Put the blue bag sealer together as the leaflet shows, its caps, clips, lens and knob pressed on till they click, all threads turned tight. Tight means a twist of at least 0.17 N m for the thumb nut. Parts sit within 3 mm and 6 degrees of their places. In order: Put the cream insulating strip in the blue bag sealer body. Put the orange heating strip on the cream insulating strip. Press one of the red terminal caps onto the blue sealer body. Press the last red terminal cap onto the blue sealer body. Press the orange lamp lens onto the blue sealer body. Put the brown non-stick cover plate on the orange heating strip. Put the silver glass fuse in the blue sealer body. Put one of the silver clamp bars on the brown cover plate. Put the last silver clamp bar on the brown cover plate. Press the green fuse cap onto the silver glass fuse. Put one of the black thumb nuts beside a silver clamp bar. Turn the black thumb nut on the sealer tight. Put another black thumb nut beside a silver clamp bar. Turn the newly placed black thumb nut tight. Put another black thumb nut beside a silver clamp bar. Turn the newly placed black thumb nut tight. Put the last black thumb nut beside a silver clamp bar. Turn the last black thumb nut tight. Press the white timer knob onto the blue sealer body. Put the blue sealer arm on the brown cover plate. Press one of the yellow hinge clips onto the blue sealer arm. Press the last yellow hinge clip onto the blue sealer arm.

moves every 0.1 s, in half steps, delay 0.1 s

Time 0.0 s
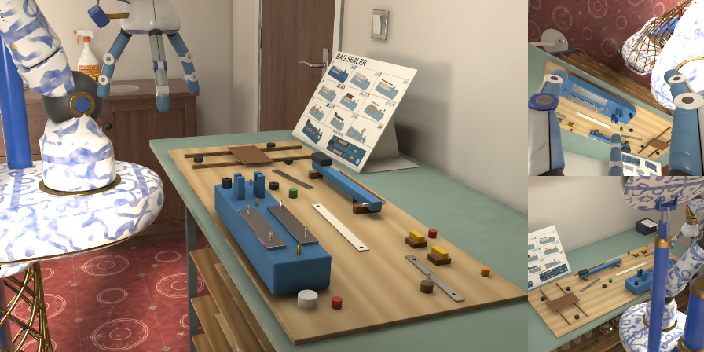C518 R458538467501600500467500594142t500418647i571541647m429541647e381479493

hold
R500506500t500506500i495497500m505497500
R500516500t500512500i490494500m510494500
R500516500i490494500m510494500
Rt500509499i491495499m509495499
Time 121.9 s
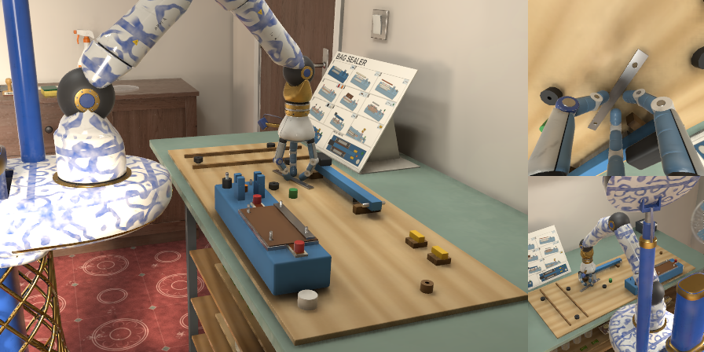C518 R521608582500600500584500554022t500481646i516509646m484509646e467492554

Ri496498500m504498500
Ri496498500m504498500
Ri496498500m504498500
Ri496498500m504498500
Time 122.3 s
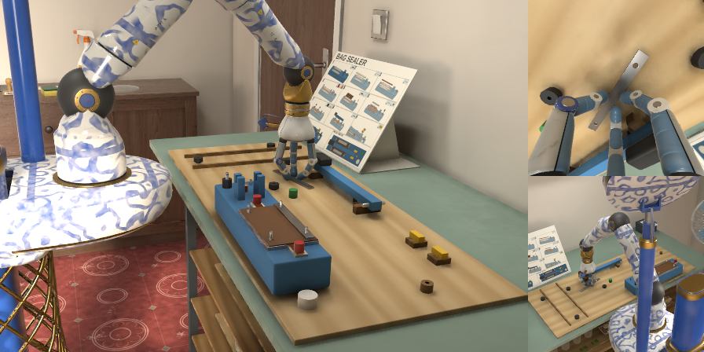C518 R521608582500600500584500554017t500479646i512507646m487507646e467492554

Ri496498500m504498500
Ri496497500m504498500
Ri496497500m504498500
Ri496497500m504497500
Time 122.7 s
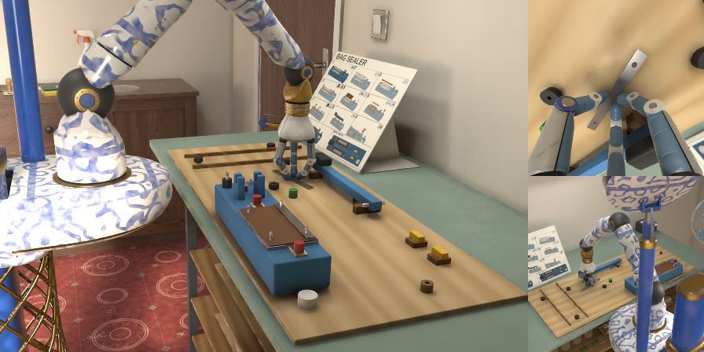C518 R521608582500600500584500554011t500479646i508505647m491505647e467492554

Ri496497500m504497500
Rm503498500
Rt500505498i494497496m505497496
Rt500506498i493496495m506496495
Rt500507498i493496495m507496495
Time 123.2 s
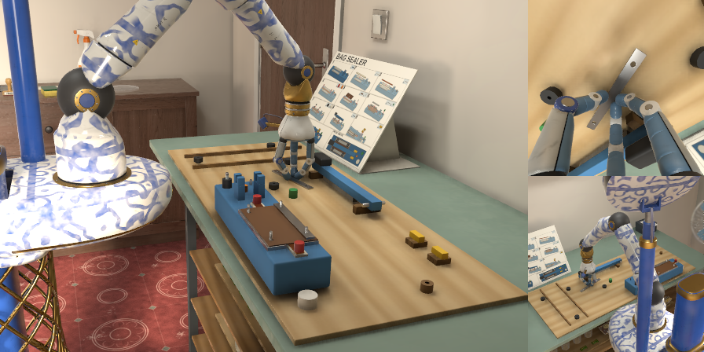C518 R521608582500600500584500554007t500480646i506504647m494503646e467492554

Ri492495495m508495495
Rt500504499i491495495m509495495
Rt500505498i490494494m510494494
R500502498t500506497i489493493m511494493
R500492498t500507497i488493492m512493492
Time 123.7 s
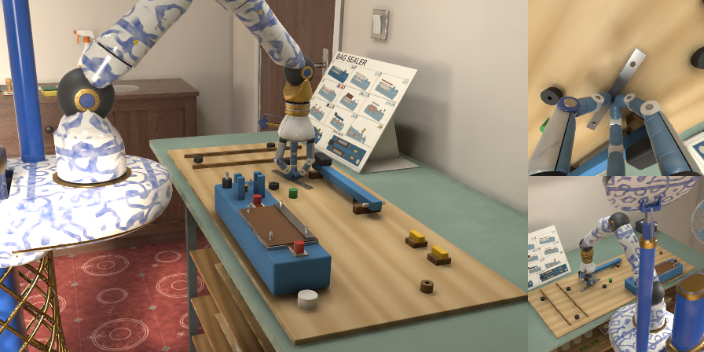C518 R521608582500600500584500554004t500483645i506503646m494503646e467492554

R497480496t500508497i487492492m513492492
R497462492t500509496i486492491m514492491
R498448484500502500500
R495434462
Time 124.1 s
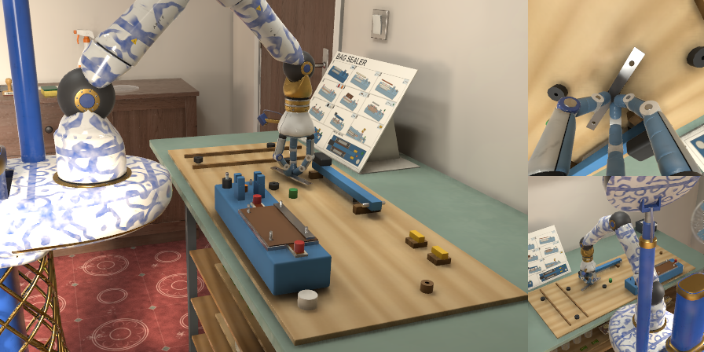C518 R521603581500600500584500554004t500482646i505502646m494502646e463489552

R489428437500504500500
R486430413500506500500
R484438401500506500500
R483448393498506502500
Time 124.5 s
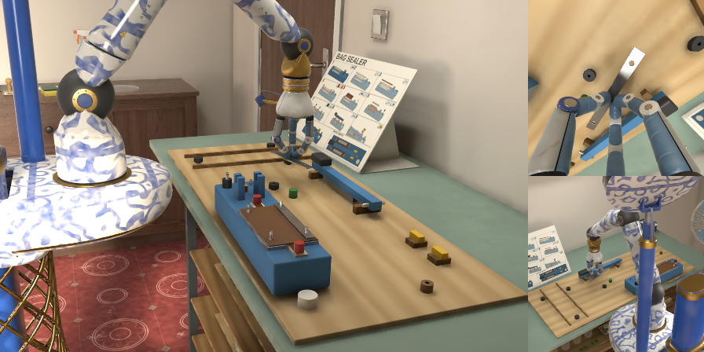C518 R518589567501600500586499551004t500482646i505502646m494502646e453480543

R481456390498508502500
R480462388500508502500
R480466386500508500500
R482468383498508500500
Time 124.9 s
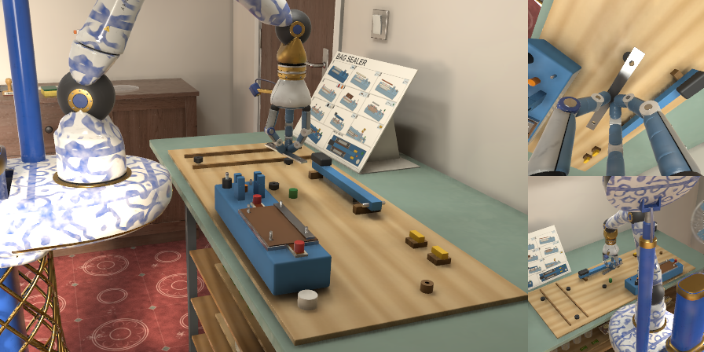C518 R514580544500600501588499547004t500482646i505502646m494502646e444475535

R482470383498508502500
R482472383498508502500
R482474383498506500500
R480478384498506500500
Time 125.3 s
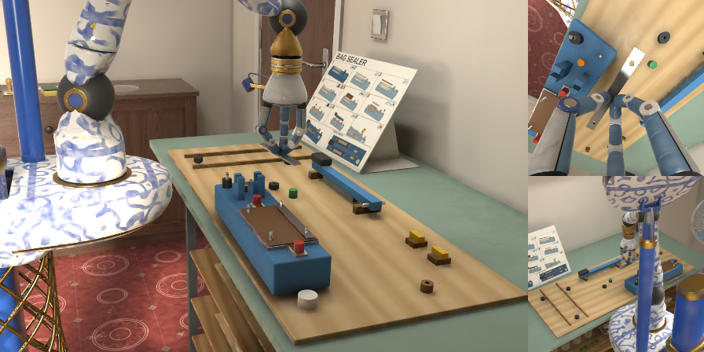C518 R510574520500600500591500542004t500482646i505502646m494502646e439473530

R480482384500508500500
R482486383500508500500
R480494384498508502500
R482510385498508502500
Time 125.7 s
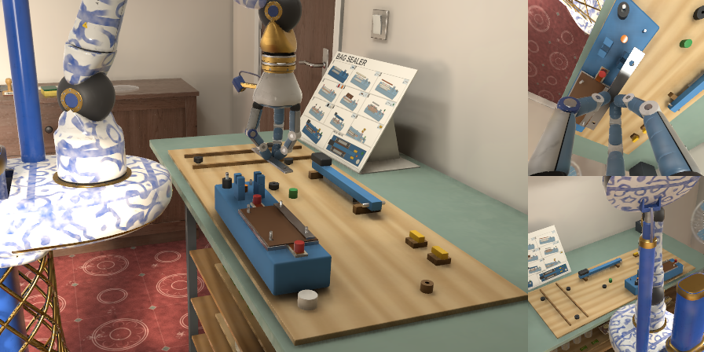C518 R506570496501600501593499538004t500482646i505502646m494502646e439474524

R483526391498508500500
R486544415
R488556443498504500500
R494552473
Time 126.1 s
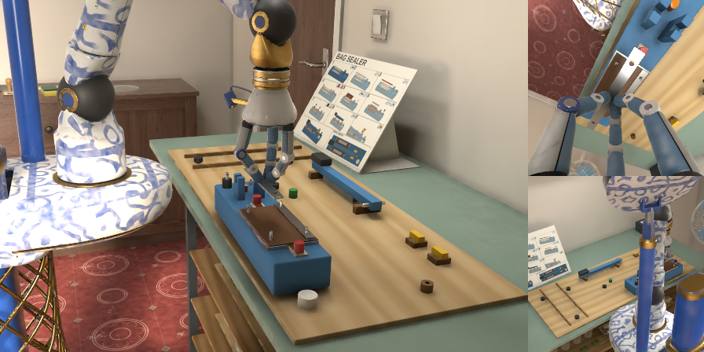C518 R502577475500600500594500533004t500482646i505502646m494502646e445478517

R498538488
R500518498
R500506500
hold
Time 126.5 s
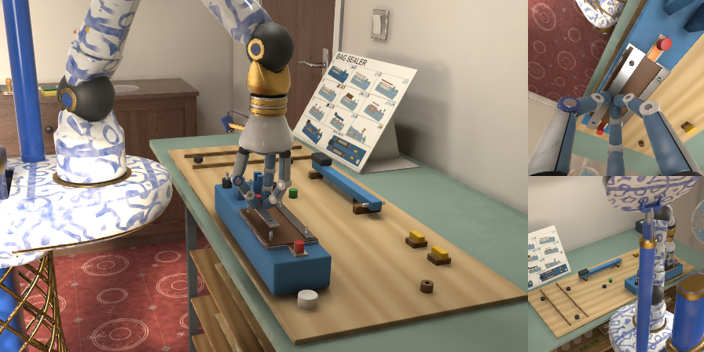C518 R502584473500600500595500533004t500482646i505502646m494502646e447479515

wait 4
R500498502
hold
hold
hold
R500508500502500500500
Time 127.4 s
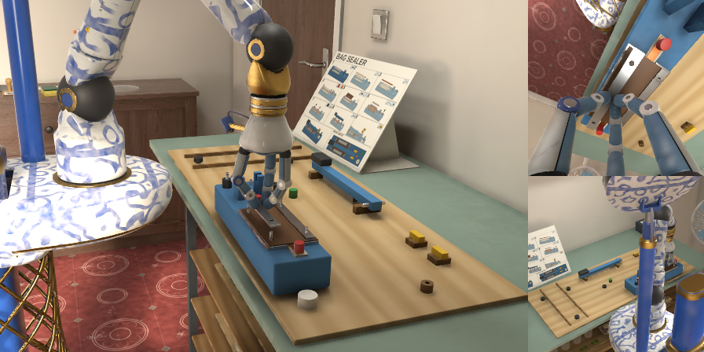C518 R502584473500600500595500533004t500482646i505502646m494502646e447479515

R500514498
R500516498
R500512500502500500500
R498512500
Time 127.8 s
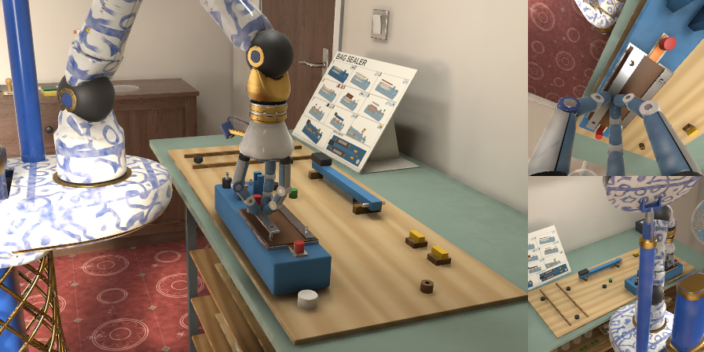C518 R502587473500600501595500532004t500482646i505502646m494502646e448480514

R500514500
R500516500
R500516502
hold
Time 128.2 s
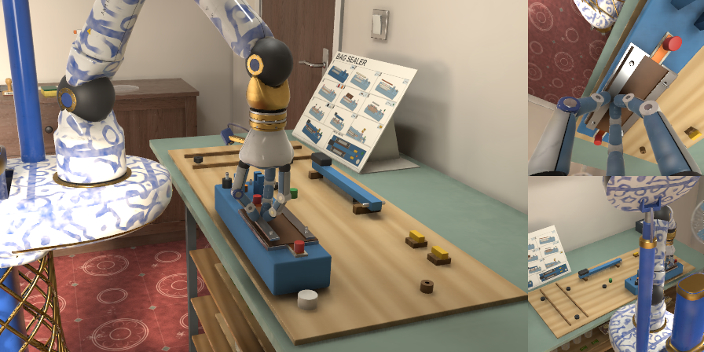C518 R502590473500600502595500533004t500482646i505502646m494502646e450481513

R500502500
hold
R500500500
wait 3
Rt500509496i489494492m512494492
Rt500502498i500501497m501501497
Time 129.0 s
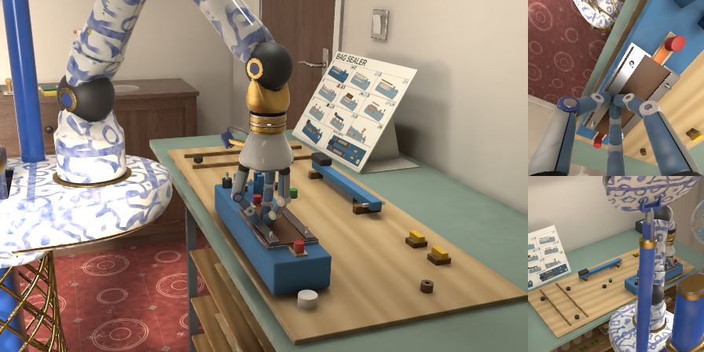C518 R502591473500600501595500532004t500482646i505502646m494502646e450481513

Rt500495500i512508500m489508500
Rt500493501i516510501m484510501
Rt500492502m486509502
hold
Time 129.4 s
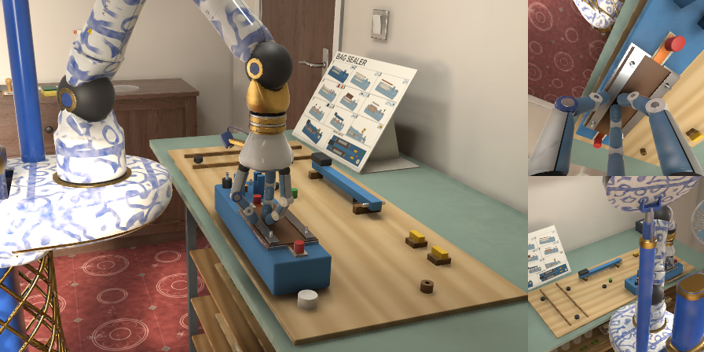C518 R502591473500600502595500532023t500478646i516509646m484509646e450481513

hold
hold
hold
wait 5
R500480502t500503499i498499499m502499499
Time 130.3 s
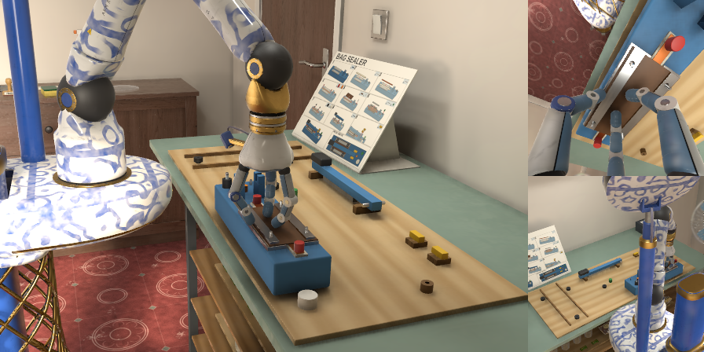C518 R502591473500600502595500532034t500474647i521512646m479512646e450481513

R501462508t500507497i493496497m507496497
R506444531t500502499i498499499m502499499
R513440563t500505498i494496498m507496498
R519448594t500508497i490494495m510494495
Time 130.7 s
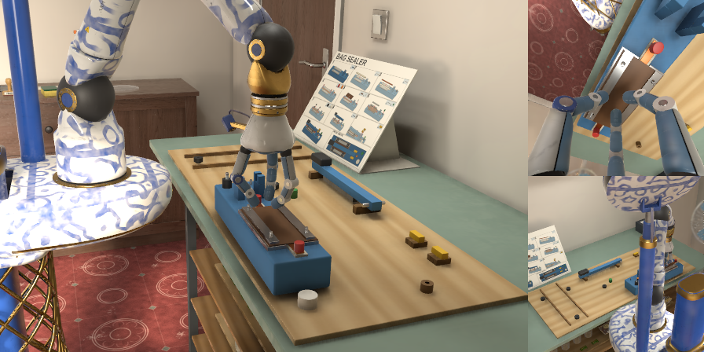C518 R504580479500600501595499532025t500479645i517510645m483510645e445477518

R522466616498500502500t500511496i487493494m513493494
R528480625t500495502i505503503m494503503
R528490629
R526496630
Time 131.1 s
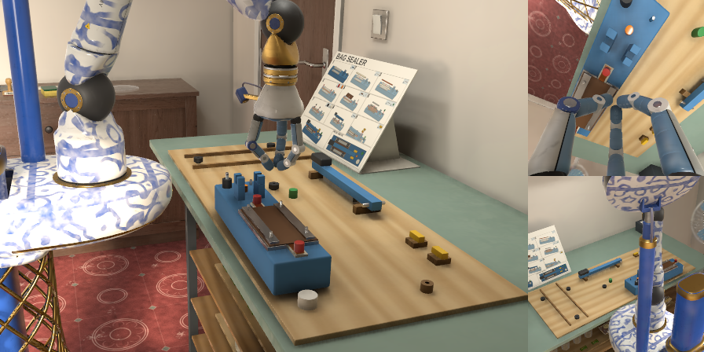C518 R509575504500600500595500532020t500480645i514508644m485509645e441474527

R526500630
R526508628
R526518626500498498500
R525538620
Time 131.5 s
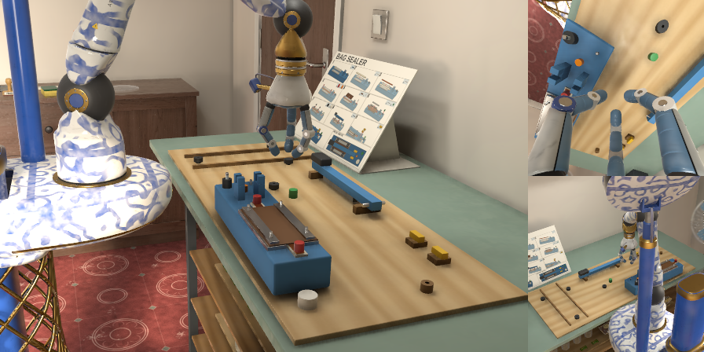C518 R514577531500600500595501533029t500477646i519511646m480511646e444475534

R524556612
R518578586
R512588557
R506576527
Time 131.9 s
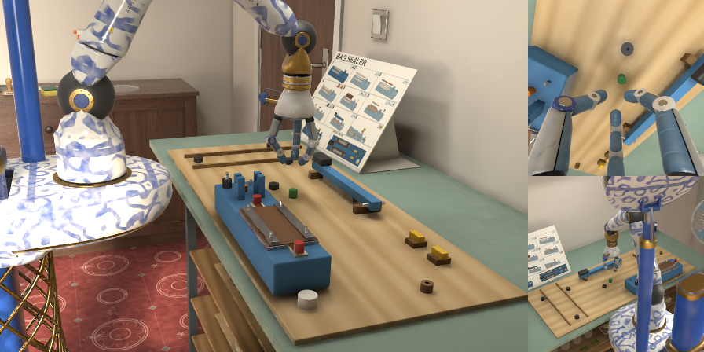C518 R518592550500600499594501533029t500477646i519511646m480511646e454480540

R501552510
R500526500
hold
hold
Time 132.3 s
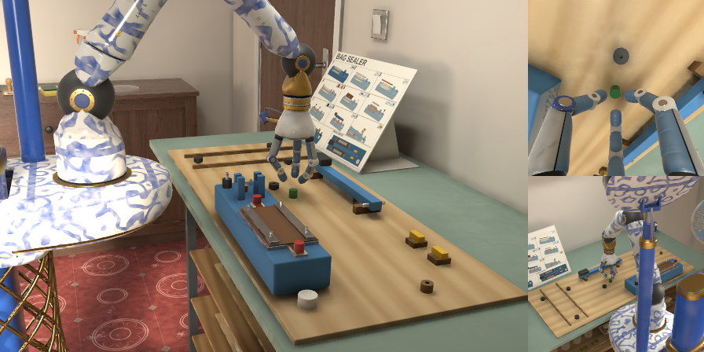C518 R519599551500600500594500533029t500477646i519511646m480511646e458483541

hold
hold
hold
R500512498
R499524496
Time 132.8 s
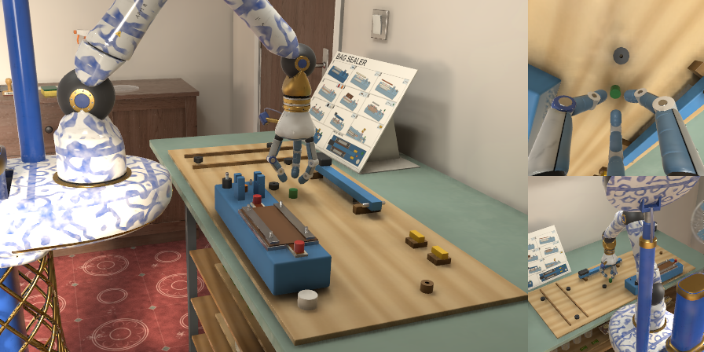C518 R519600551500600500594500533029t500477646i519511646m480511646e458483541

R502530498
R500530498t500502500i498499500m502499500
R500524500t500504500i496498500m504498500
R500518500
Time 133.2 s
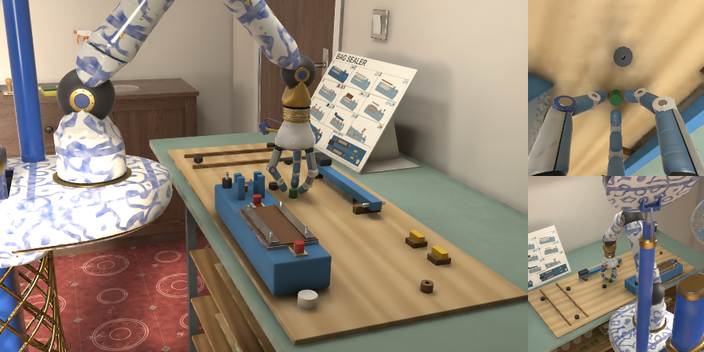C518 R519606551500600500594500533026t500478646i518510646m481511647e462486542

Rt500504500i496498500m504498500
Rt500504500i496498500m504498500
Rt500504500i496498500m504498500
Rt500504500i496497500m504497500
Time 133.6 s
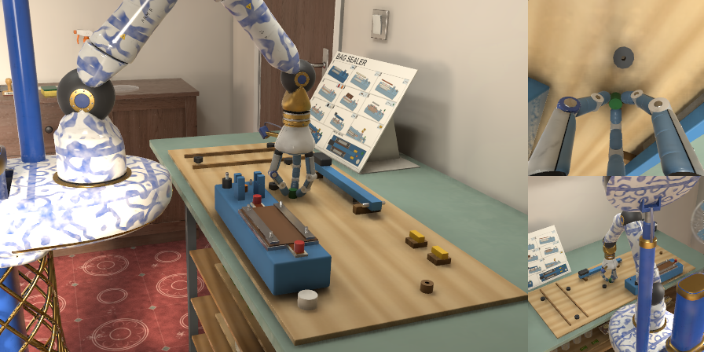C518 R519607551500600500594500533017t500483647i514508647m485508647e462486542

Rt500502499i497498498m504498498
Rt500506496i491494494m510494494
Rt500511494i485491490m515491490
Rt500512494i484491491m515491491
Ri485492492
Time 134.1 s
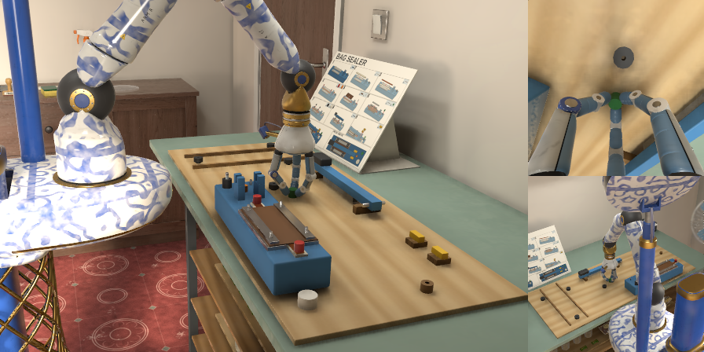C518 R519607551500600500594500533014t500483646i513507646m487507646e462486542

Rm514493492
R500498500
R500484498
R495466497
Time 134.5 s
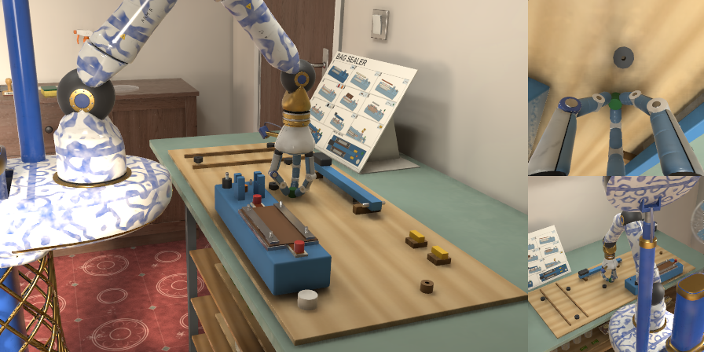C518 R519606551500600500594500533014t500484646i512507646m487507646e462486542

R484442488
R466424476
R441420456
R419426439
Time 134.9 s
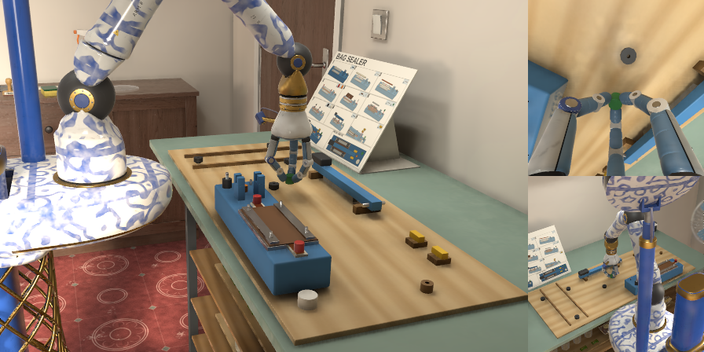C518 R514594547501600500594499533014t500484646i513507646m487507646e449478538

R403436427
R399448425
R405462428
R417476437499502504500
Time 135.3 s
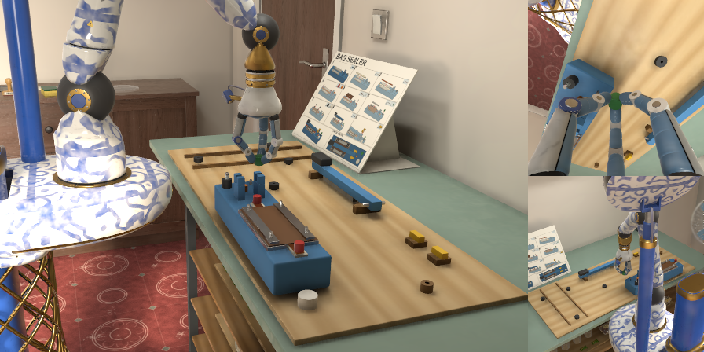C518 R494581533502600500594498533014t500484646i513507646m487507646e426470534

R439496456
R464512473
R484514488
hold
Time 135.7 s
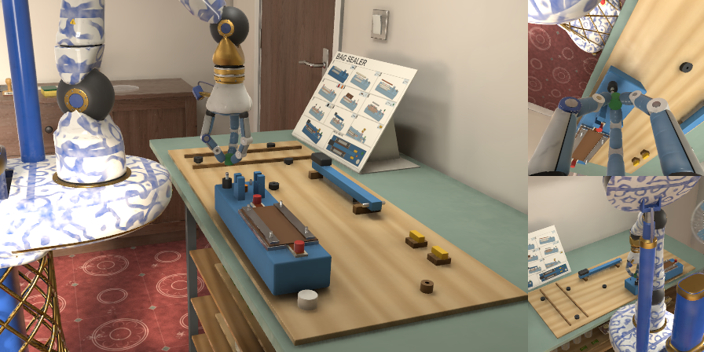C518 R483581524500600500595500532014t500484646i513507646m487507646e419469533

hold
R500500500
hold
hold
R500506500
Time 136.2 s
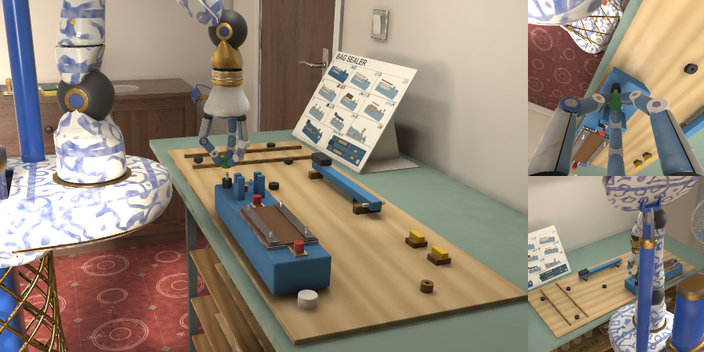C518 R483582524500600500595500532014t500484646i513507646m487507646e420469533

R502512498
R502514498
R502512500
R500510500
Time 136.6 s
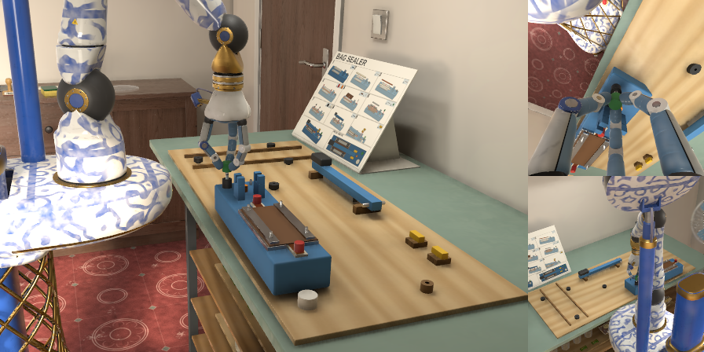C518 R483584524500600500595500532014t500484646i513507646m487507646e422469533

R500510500
hold
hold
hold
